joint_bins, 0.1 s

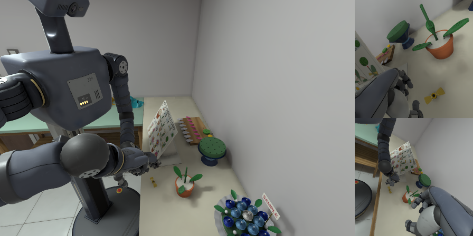R joints 87 62 -85 112 115 -65 -45, 440 -179 404, 0 0 -100, 0 100 0, 17, tips 15 24 124, 16 69 125, 6 43 74, -10 40 66, -21 39 60. L joints -3 9 -51 105 -34 -102 98, 332 95 74, 0 0 -100, -61 -79 0, 18, tips 17 -24 107, 17 -70 107, 7 -43 75, -10 -40 66, -21 -39 60. Torso joints 870. Base. Camera 664 -408 802, -30 79 -53, 92 38 5

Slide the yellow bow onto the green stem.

128 128 128 129 128 128 129 46 128 128 128 128 128 128 128 128 128 128 128 128 128 128 128 127 128 128 124 128 132 130 47 128 128 128 128 128 128 128 128 128 128 128 128 128 128 128 128 128 128 128
